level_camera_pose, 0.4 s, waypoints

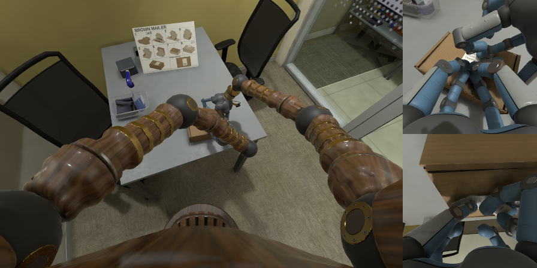R 49 922 611, -51 84 -16, -43 -42 -80, 6, tips 0 9 174, 34 0 132, 0 34 132, -34 0 133. L 61 900 539, -55 44 71, 37 -63 68, 4, tips 0 11 178, 14 1 180, 1 -13 179, -14 -4 180. Base. Head 0 62. Camera 1006, 0 88 47, 100 0 0
R512730403449584484457458420006t500500500i500500500m500500500r500500500 L515725385445544571537437568004t500500500i500500500m500500500r500500500 B500500500 E500500

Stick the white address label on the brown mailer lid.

R512733402449585484457459420034t500471513r499499500 L516724384446544571538437568019t500509500i508500499m500491499r492504498
